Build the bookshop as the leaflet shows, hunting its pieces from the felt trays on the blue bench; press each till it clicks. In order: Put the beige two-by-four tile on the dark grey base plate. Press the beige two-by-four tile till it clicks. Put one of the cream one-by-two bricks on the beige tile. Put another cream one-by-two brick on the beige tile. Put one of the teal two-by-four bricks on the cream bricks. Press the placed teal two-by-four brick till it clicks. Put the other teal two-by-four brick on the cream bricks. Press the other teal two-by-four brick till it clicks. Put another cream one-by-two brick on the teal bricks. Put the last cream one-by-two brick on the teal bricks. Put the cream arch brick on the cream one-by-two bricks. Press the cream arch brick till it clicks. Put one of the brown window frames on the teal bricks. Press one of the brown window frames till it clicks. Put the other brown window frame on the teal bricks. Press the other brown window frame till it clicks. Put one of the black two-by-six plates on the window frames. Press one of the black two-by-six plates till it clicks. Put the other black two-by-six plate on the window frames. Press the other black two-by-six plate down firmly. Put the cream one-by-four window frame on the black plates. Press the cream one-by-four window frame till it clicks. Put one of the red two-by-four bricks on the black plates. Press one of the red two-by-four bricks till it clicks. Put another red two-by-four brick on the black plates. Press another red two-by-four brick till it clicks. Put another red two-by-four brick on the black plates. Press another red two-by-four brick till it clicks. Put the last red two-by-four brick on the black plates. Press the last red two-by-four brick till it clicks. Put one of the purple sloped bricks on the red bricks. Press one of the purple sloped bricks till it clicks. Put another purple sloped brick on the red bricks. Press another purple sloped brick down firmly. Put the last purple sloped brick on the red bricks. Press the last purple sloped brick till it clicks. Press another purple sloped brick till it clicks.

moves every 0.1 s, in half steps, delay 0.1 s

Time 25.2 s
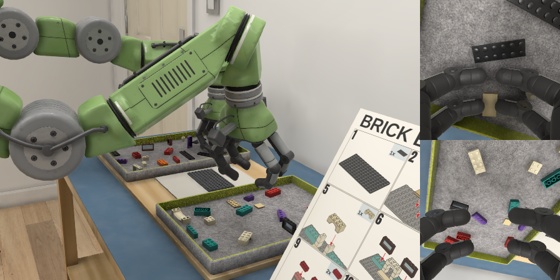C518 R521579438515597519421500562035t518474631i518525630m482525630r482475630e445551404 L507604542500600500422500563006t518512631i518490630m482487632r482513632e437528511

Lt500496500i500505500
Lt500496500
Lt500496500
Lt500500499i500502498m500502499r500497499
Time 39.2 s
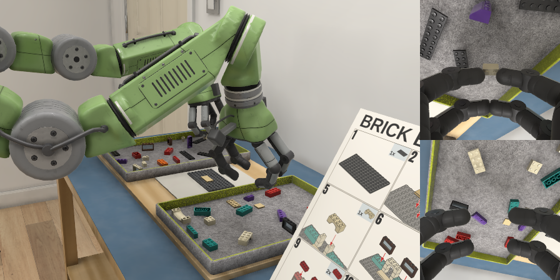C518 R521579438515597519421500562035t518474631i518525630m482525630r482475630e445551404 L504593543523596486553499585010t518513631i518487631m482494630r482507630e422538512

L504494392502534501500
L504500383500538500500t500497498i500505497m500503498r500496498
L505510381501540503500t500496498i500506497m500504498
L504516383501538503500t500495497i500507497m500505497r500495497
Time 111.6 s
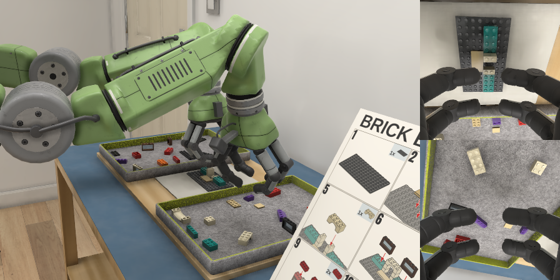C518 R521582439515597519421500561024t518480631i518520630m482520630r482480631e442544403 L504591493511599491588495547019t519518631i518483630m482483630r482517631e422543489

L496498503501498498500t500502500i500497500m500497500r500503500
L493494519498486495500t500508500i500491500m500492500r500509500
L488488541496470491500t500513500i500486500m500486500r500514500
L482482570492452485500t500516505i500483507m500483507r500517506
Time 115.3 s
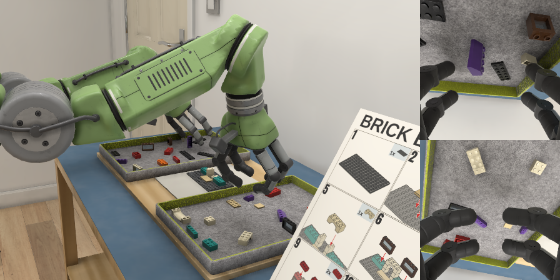C518 R521582439515597519421500561024t518480631i518520630m482520630r482480631e442544403 L491595557550581532443502582075t518545647i518455647m482455647r482545647e395557497

L500500473
L502500474
L502500474
L503500472
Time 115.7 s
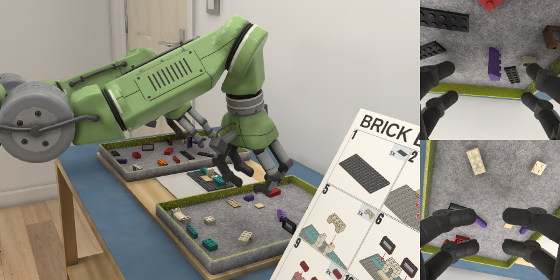C518 R521582439515597519421500561024t518480631i518520630m482520630r482480631e442544403 L492595552550580532443502582076t518547647i518455647m482455647r482545647e394558495

L501500471
L502498474
L501498476
L501496480
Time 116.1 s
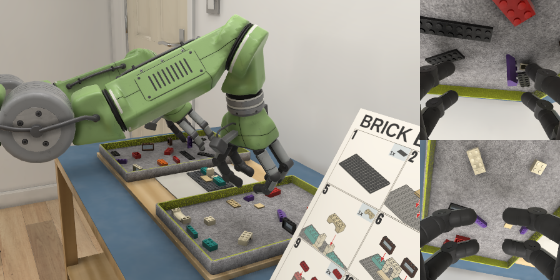C518 R521582439515597519421500561024t518480631i518520630m482520630r482480631e442544403 L492595547550581532443503582075t519545647i518455647m482455647r482545647e393558493

L499484488
L498470499
L498462504
L497464505
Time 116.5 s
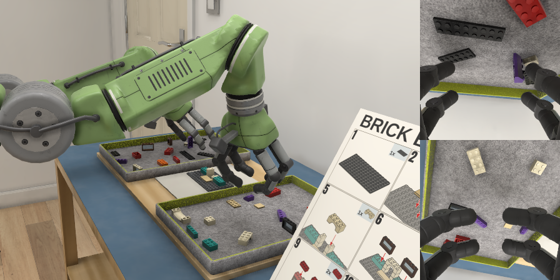C518 R521582439515597519421500561024t518480631i518520630m482520630r482480631e442544403 L493592544550580532443503582074t519545647i518455647m482455647r482545647e393557492

L498476504
hold
hold
L498496504498512508500t500497497i500502498m500503497r500497498
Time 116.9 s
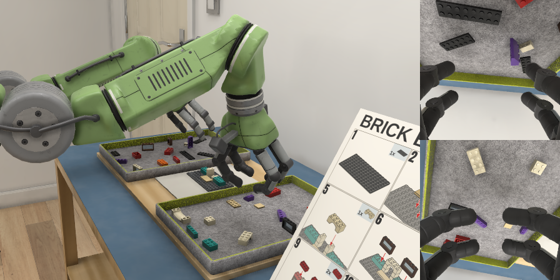C518 R521582439515597519421500561024t518480631i518520630m482520630r482480631e442544403 L493588545550581532443503582074t519545647i518455647m482455647r482545647e394556493

L495494509499526515500t500493492i500508491m500508490r500492491
L495494518499542524500t500489487i500512485m500513484r500487484
L494500521497554532500t500488487i500512486m500511487r500489486
Re502498501 L495506527494562538500t500491491i500511491m500511492r500490491e563466557
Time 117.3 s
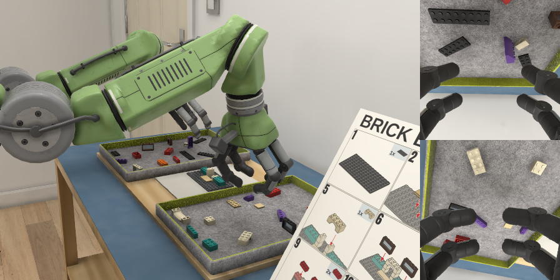C518 R521582439515597519421500561024t518480631i518520630m482520630r482480631e442544403 L492587547546585523458498591059t519538640i518463639m482464638r482537639e397553496

L493516526496564538500t500495496i500510497m500510498r500490498
L493526526496564538500i500510500m500512500r500489500
L494530521496558534500t500498499i500505500m500505500r500493500
L494526517497544528500t500494500i500505500m500505500r500495500
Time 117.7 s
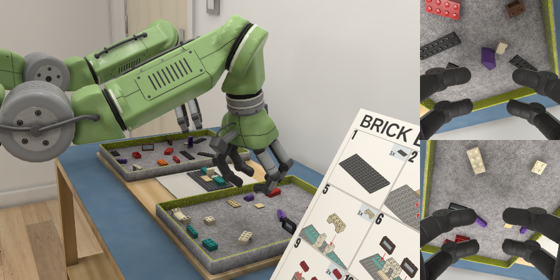C518 R522582439515597519421500562024t518480631i518520630m482520630r482480631e442544403 L491591551528596504502496600037t519528631i518475631m482476631r482524631e410546507

L495520511497530519500t500493500i500504500m500503500r500496500
L497510505500516509500t500495500r500497500
L497502501501506503500t500496500i500503500
Lt500496500
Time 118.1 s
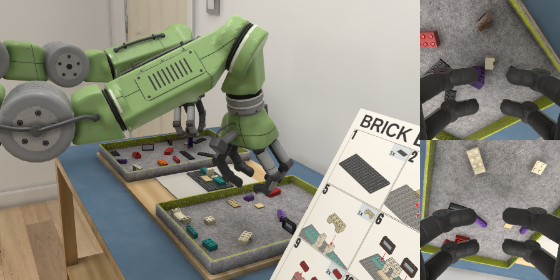C518 R522582439515597519421500561024t518480631i518520630m482520630r482480631e442544403 L490596554514599496526500597025t519522631i518481631m482481631r482519631e417542513

Lt500499499i500503498m500503498r500497498
Lt500497498i500507497m500507497r500493497
Lt500500499i500501500m500501500r500499500
Lt500499500i500498501m500498501r500502501
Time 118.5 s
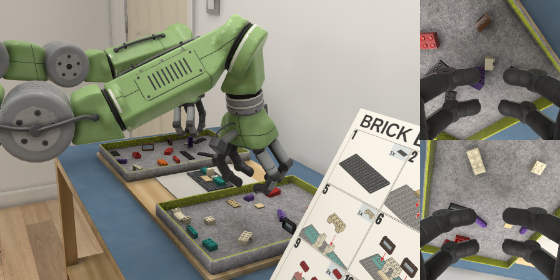C518 R521582439515597519421500561024t518480631i518520630m482520630r482480631e442544403 L490596554513599497527500596019t519519630i518484630m482484629r482516629e418542513

hold
Lt500499501
hold
hold
L498518499
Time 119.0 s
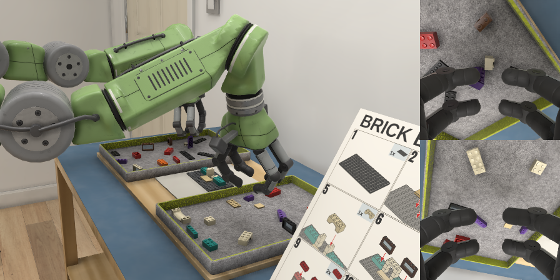C518 R521582439515597519421500561024t518480631i518520630m482520630r482480631e442544403 L490596554513599497527500596019t519518631i518482630m482483630r482517630e417542513

L499534497
L499538497
L500528500t500496500i500503500m500502500r500498500
L498516499t500494500i500505500m500505500r500495500
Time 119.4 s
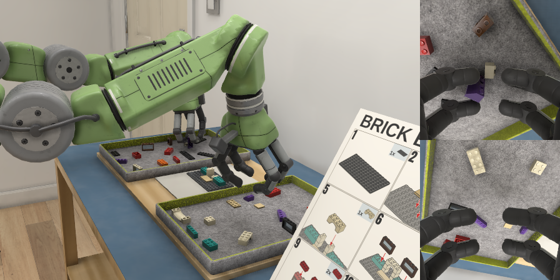C518 R521582439515597519421500561024t518480631i518520630m482520630r482480631e442544403 L490601554513599496527500596019t519518631i518482630m482483630r482517630e417544513

hold
Lt500496500i500505500m500505500r500495500
L498498499t500497500i500505500m500505500r500495500
Lt500502500i500501500m500505500r500495500
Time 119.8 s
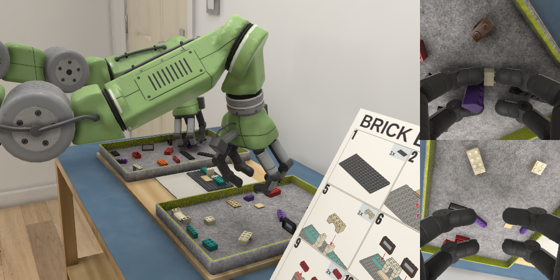C518 R521582439515597519421500561024t518480631i518520630m482520630r482480631e442544403 L490603554513599497527500596009t519512631i518487631m482487630r482513630e417545513

Lm500505500r500495500
Li500499499m500505500r500495500
Lt500499500i500501500m500502500r500498500
Lt500496498i500504498m500502498r500498498
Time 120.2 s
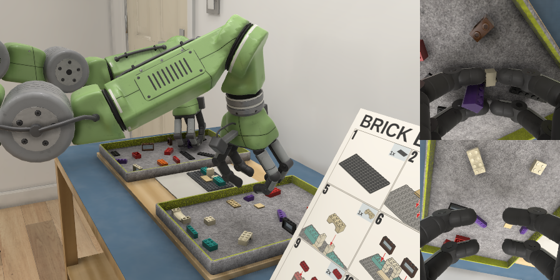C518 R521582439515597519421500561024t518480631i518520630m482520630r482480631e442544403 L490603554513599497527500596010t519514631i518488631m482493631r482507630e417545513

Lt500494497i500508496m500505496r500495496
Lt500494497i500510495m500507495r500493495
L498496499t500497499i500506497m500504498r500496498
L498484499
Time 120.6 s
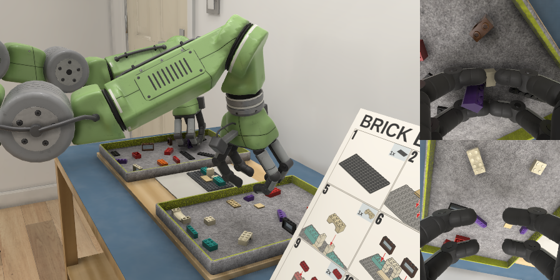C518 R521582439515597519421500561024t518480631i518520630m482520630r482480631e442544403 L490603554513599497527500596006t519511629i518489630m482494629r482506629e417545513

L500468500
L504446497500504500500
L509436491500514500500
L528454481500538500500
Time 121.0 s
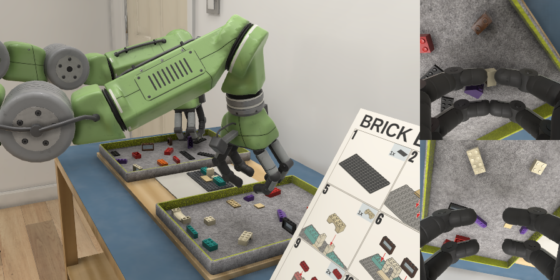C518 R521582439515597519421500561024t518480631i518520630m482520630r482480631e442544403 L490598554513599497527500596006t519511630i518489630m482494629r482506629e418542513

L545488474500560500500
L548526473500562500500
L539550477500550500500
L524552483500532500500
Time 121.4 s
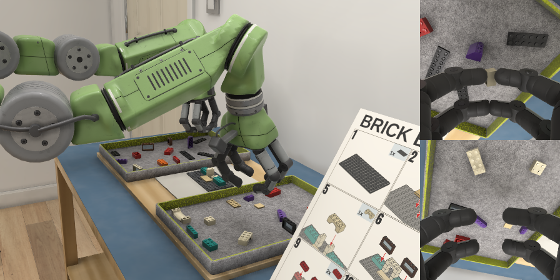C518 R521582439515597519421500562024t518480631i518520630m482520630r482480631e442544403 L498594549511599492558500582006t519511630i518489630m482494629r482506629e425538514

L514536489500520500500
L505522496501510498500
L499512497t500498499i500504498m500503499r500497499
Lt500499500i500501500m500501500r500499500
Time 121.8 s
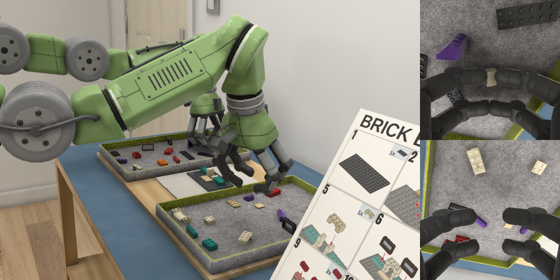C518 R521582439515597519421500561024t518480631i518520630m482520630r482480631e442544403 L502602547509599490571500570006t519511630i518489630m482494629r482506629e429539515

Lt500501500i500499500m500499500r500501500
Lt500502500
Lt500503500i500498500m500498500r500502500
Lt500503500i500497500m500497500r500503500
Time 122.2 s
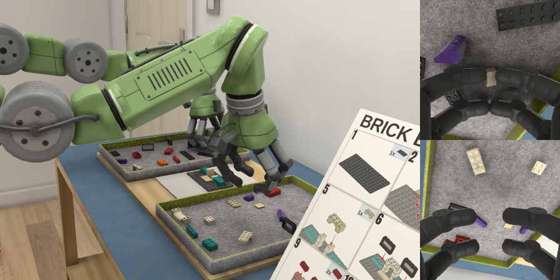C518 R521582439515597519421500561024t518480631i518520630m482520630r482480631e442544403 L502603547510599491571500570007t519512630i518489630m482493630r482507630e428540515

Lt500505500i500494500m500492500r500508500
Lm500491500r500509500
hold
hold
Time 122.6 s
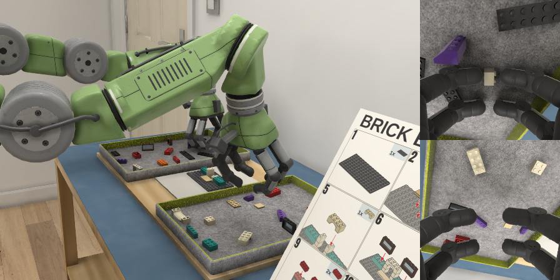C518 R521582439515597519421500561024t518480631i518520630m482520630r482480631e442544403 L502603547510599491571500570017t519517630i518484630m482487630r482513630e428540514

Lm500498501r500502501
hold
L497496501
L498482499
L498468499
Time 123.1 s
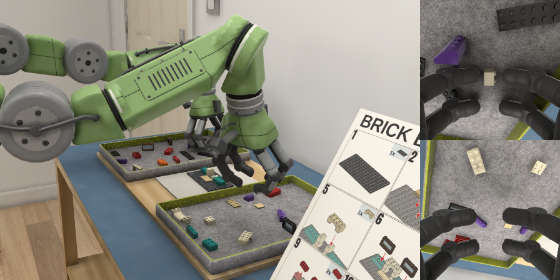C518 R521582439515597519421500561024t518480631i518520630m482520630r482480631e442544403 L502603547510599491571500570020t519518630i518483630m482482631r482518631e428540515

L498462499
L498466499
L498478499
L498490499
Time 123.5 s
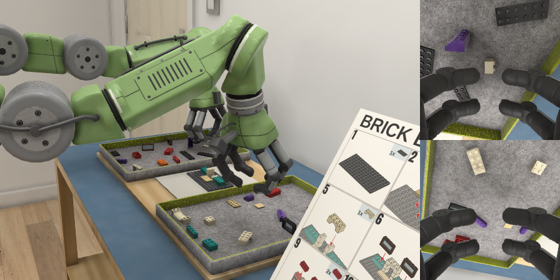C518 R521582439515597519421500561024t518480631i518520630m482520630r482480631e442544403 L502597547510599491571499570020t519518630i518483630m482482631r482518631e428537515

hold
hold
L498496499497484501500t500502500i500497500m500498500r500502500
L497494501495466504500
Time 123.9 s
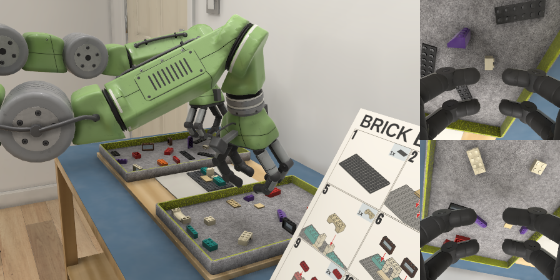C518 R521582439515597519421500561024t518480631i518520630m482520630r482480631e442544403 L502596547510599491571500571020t519518630i518483630m482482631r482518631e428537515

L497492501496444507500m500498500r500502500
L497492501495430509500
L497494501495420511500
L499492502493418510500
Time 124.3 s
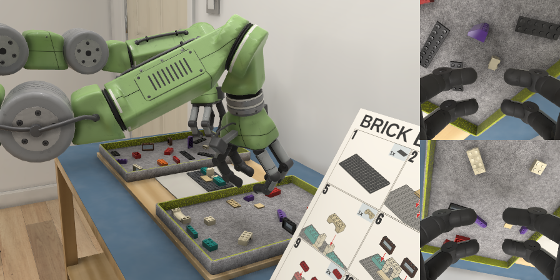C518 R521582439515597519421500561024t518480631i518520630m482520630r482480631e442544403 L502594548509599491536505593024t519520630i518480630m482480631r482520631e429534515

L499492502493416510500
L498490504495416511500
L498492504495416509500
Re504498502 L499494502495416509500e507486504
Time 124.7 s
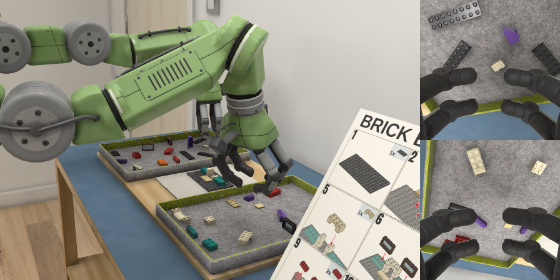C518 R521582439515597519421500561024t518480631i518520630m482520630r482480631e442544403 L502593548507599491477510597024t519520630i518480630m482480631r482520631e430530515

L497496501495416509500
L499492502497416510500
L498494504497414510500
L499496502497414510500
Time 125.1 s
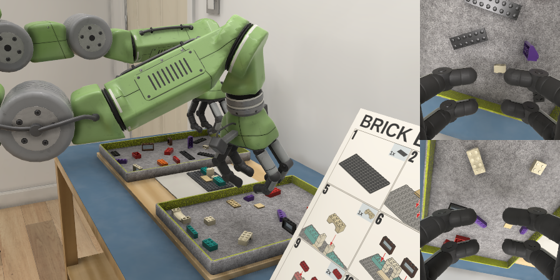C518 R521582439515597519421500561024t518480631i518520630m482520630r482480631e442544403 L502592549505600492426509567024t519520630i518480630m482480631r482520631e431526516

L498498504497416510500
L499496502497416510500
L499496502498416508500
L497498501498416508500
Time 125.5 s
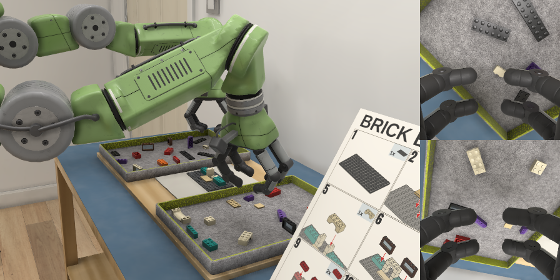C518 R521582439515597519421500561024t518480631i518520630m482520630r482480631e442544403 L502592550503600492401504513024t519520630i518480630m482480631r482520631e433521517

L496498503498416508500
L496500503500416509500
L499500502501414507500
L499500502501414507500
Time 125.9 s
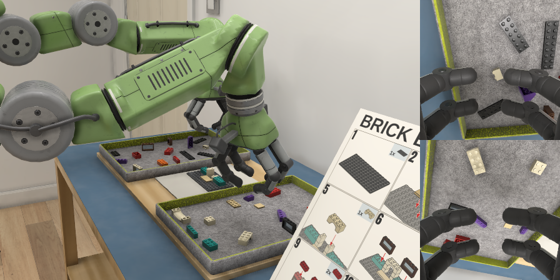C518 R521582439515597519421500561024t518480631i518520630m482520630r482480631e442544403 L502592551501600493411498455024t519520630i518480630m482480631r482520631e434519517

L497502501501416507500
L498502504501416507500
L499502502503416508500
L498502504503416508500
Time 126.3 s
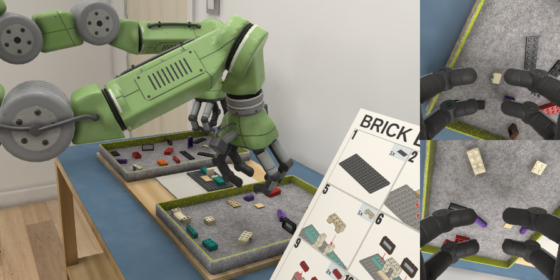C518 R521582439515597519421500561024t518480631i518520630m482520630r482480631e442544403 L502593551500600494452494413024t519520630i518480630m482480631r482520631e435519518

L497504501503416508500
L499504502503414508500
L499504502504414506500
L496504503504416506500
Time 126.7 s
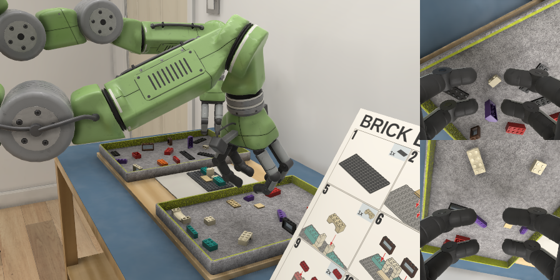C518 R521582439515597519421500561024t518480631i518520630m482520630r482480631e442544403 L502594552497600494510495401024t519520630i518480630m482480631r482520631e437518518

L496506503504418506500
L497506501504424506500
L497504501504440505500
L497502501503458504500
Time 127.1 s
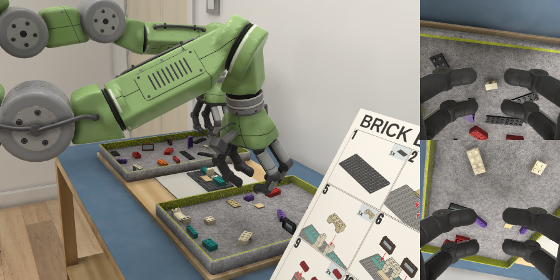C518 R521582439515597519421500561024t518480631i518520630m482520630r482480631e442544403 L502595553495600495561499421024t519520630i518480630m482480631r482520631e438518519

L498500499502478501500
hold
L496498498500498500500
L496498498
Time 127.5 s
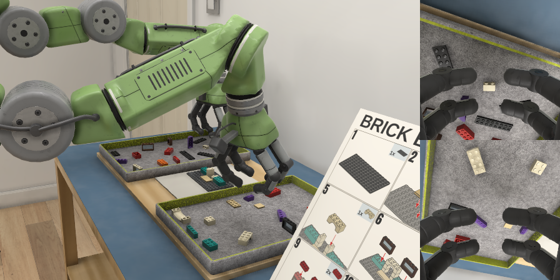C518 R521582439515597519421500561024t518480631i518520630m482520630r482480631e442544403 L502596553495600495572500430024t519520630i518480630m482480631r482520631e439518519

hold
L498500499
Re504498502 L496516498e500524500
L496532498
L495538497500502500500
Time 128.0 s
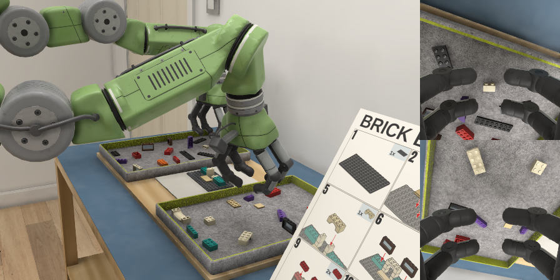C518 R521582439515597519421500561024t518480631i518520630m482520630r482480631e442544403 L502597553495600495572500430024t519520630i518480630m482480631r482520631e439519519

L498526499
L496516498
hold
L496498498
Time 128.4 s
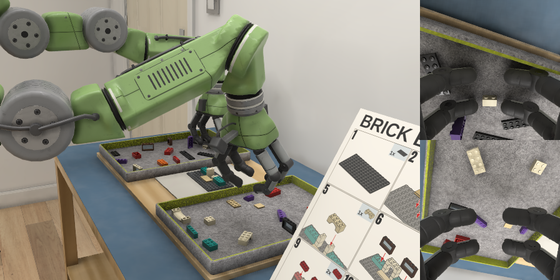C518 R522582439515597519421500561024t518480631i518520630m482520630r482480631e442544403 L502603553495600495571500430024t519520630i518480630m482480631r482520631e439523519

Lt500496501i500503500m500503500r500497500
Lt500494501i500505500m500505500r500495500
Lm500505500r500495500
Lt500496500i500505500m500505500r500495500
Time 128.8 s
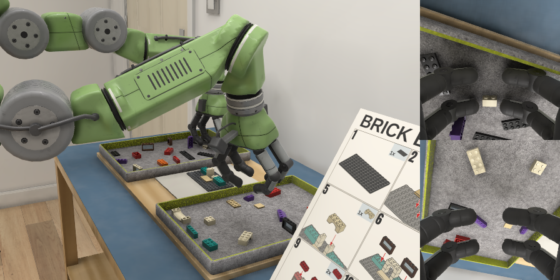C518 R521582439515597519421500561024t518480631i518520630m482520630r482480631e442544403 L502603553495600495571500430019t519517631i518482630m482482631r482518631e439523519

Lt500497500i500505500m500505500r500495500
Li500505500m500505500r500495500
Lt500497499i500505500m500501499r500499499
Lt500496499i500505500m500500499r500500499
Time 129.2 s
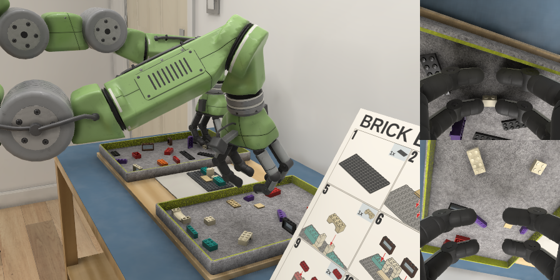C518 R521582439515597519421500561024t518480631i518520630m482520630r482480631e442544403 L502603553495600495571500430009t519513631i518487631m482486632r482513631e439523519

Lt500496500i500505500
Lt500497500i500505500
Lt500497500i500504500
Lt500496500i500503500
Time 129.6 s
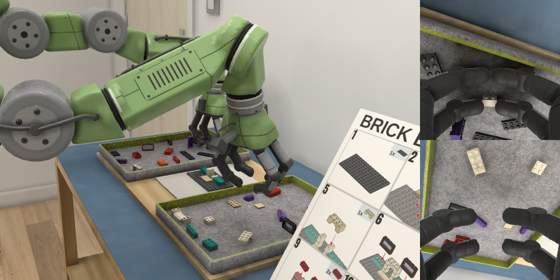C518 R521582439515597519421500561024t518480631i518520630m482520630r482480631e442544403 L502603553495600495571500430000t519508631i518493631m482486631r482513631e439523519

hold
Lt500500499i500503498m500503499r500497499
Lt500500498i500504497
L496494498t500499498i500505497m500505498r500495498
L496488498
L498478499
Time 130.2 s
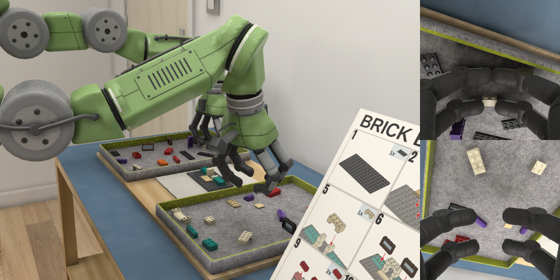C518 R521582439515597519421500561024t518480631i518520630m482520630r482480631e442544403 L502603553495600495571500430000t519508630i518495630m482487631r482513631e439523519

L496470498
L496464498
L496468498
L498478499
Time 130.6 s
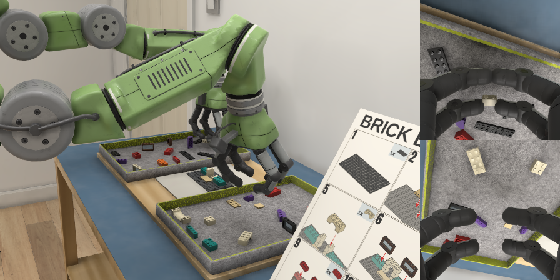C518 R521582439515597519421500561024t518480631i518520630m482520630r482480631e442544403 L502598553495600495571500430000t519508630i518495630m482487631r482513631e438521519

hold
hold
L496498498
Lt500499499
